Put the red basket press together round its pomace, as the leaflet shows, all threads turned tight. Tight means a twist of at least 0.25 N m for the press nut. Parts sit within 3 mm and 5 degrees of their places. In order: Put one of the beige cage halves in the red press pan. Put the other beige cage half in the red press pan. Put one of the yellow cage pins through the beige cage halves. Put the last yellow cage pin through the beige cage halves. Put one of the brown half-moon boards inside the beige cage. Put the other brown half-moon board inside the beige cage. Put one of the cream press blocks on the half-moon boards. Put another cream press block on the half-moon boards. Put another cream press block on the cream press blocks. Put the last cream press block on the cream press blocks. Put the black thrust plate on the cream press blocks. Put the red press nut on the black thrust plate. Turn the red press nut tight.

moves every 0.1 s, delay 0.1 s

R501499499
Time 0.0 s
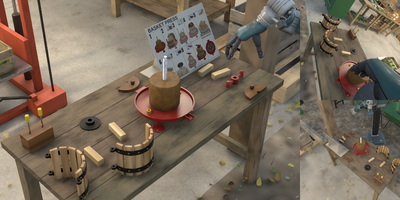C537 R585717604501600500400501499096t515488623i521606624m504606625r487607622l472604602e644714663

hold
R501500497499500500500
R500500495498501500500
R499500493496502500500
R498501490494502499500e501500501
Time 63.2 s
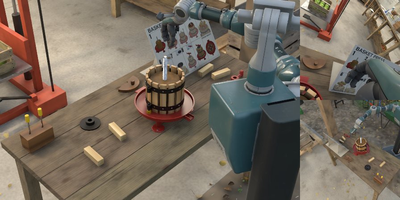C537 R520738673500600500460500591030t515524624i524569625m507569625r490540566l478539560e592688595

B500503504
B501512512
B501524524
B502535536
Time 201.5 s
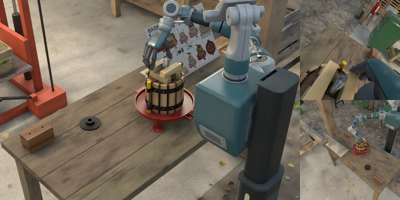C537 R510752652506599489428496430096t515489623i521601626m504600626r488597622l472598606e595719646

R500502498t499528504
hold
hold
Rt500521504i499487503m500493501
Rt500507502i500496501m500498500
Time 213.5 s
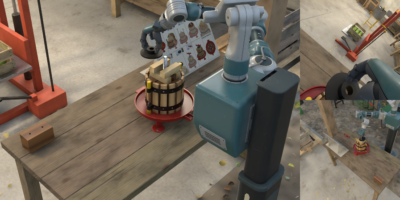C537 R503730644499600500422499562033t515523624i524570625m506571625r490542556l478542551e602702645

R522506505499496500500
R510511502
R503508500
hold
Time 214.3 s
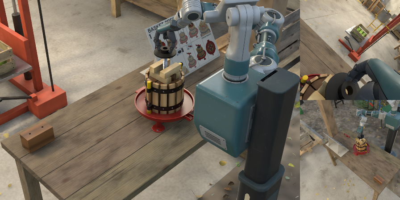C537 R515733647500600499418500557033t515523624i524570625m506571625r490542556l478542551e615705643

R500504498t503519496i499491498r500501500
R500508497
R501510497
R501510498
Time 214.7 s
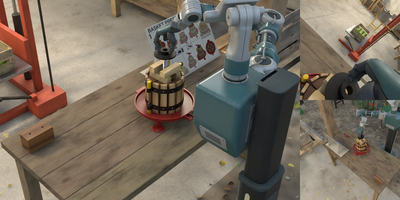C537 R515735647500600500418500557033t515523624i524570625m506571625r490543556l478542551e615706643

R500510499
R500510498
R500514498
R500517498
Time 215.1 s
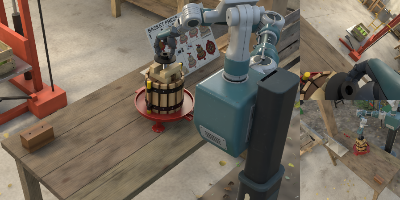C537 R515740647500600500418500557033t516523624i524570625m506571625r490543556l478542551e616708642

R500515498
R500510498
R500504498500500501500
hold
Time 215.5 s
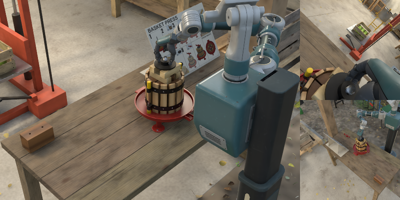C537 R515747647500600500418500557033t516523624i524570625m506571625r490543556l478542551e617710642

hold
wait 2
Rt501518495
R499499498
hold
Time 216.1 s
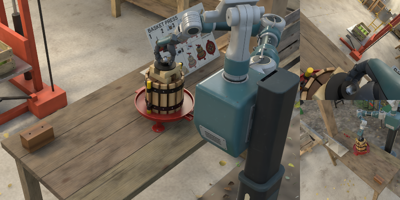C537 R515748647499600499418499557033t515523624i524570625m506571625r490543556l478542551e617711642

hold
R500500498t501514497i499493499m500493498
Rt500505499i500498499m500498499
Rt500499500i500501500m500501500
Rt500499500i500501500m500501500
Rt500498500i500502500m500502500
Rt500498500i500502500m500502500
Rt500494500i500505500m500505500r500499501l500499501
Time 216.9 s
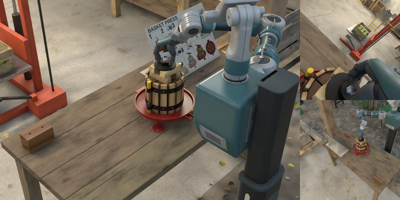C537 R515748647499600500418499557038t515520624i524573625m506573625r490543556l478542551e617711642

Rt501493500i500505500m500505500r500500503l501497503
Rr500499504l500499504
Rr500497505l501498504
Rt499500500r500497504l501499505
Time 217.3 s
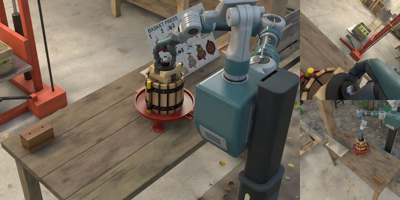C537 R515748647499600499418499557048t515514624i524578625m506578625r490542559l478540553e617711642

R500494499t500501500r500498504e501496500
R500487499r500500502l500500503e500494499
R500480498t500501500r500500502e498493500
R500477498l500500501e497492500
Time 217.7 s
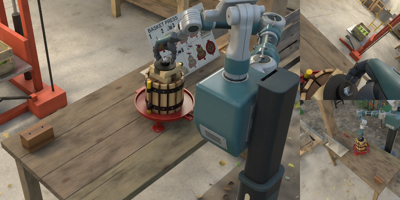C537 R515744647499600499418500557049t515514624i524578625m506578625r490540564l479539558e617709642

R499477499r500501502
R500482499
R500489498
hold
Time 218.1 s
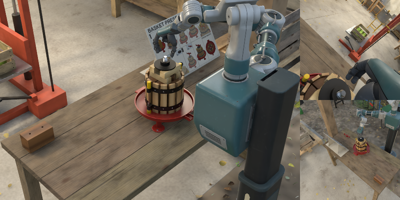C537 R515736647499600499418499557048t515515624i524578625m506578625r490540566l479539559e616706642

hold
hold
R506498508t500499500i500502500m500502500
R514498517t500497500i500503500m500503500
R525503525500501500500
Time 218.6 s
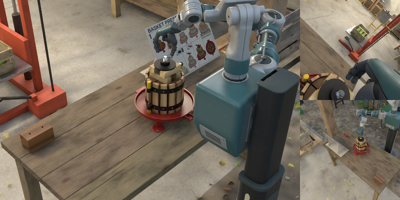C537 R515735648499600500418499557049t515515624i524578625m506579625r490540566l479539559e617706642

R534510528501502499500t500498500
R540517528
R542522525500501500500
R542524524500501500500
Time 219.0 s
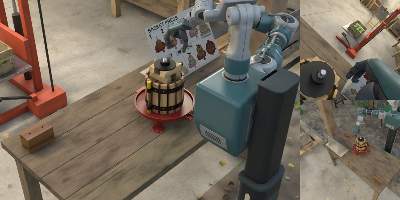C537 R529739660500600500419500559054t515512624i524581625m506581625r490540566l479539559e630708636

R541525523500502500500
R541526523
R540526524
R540527525500501499500
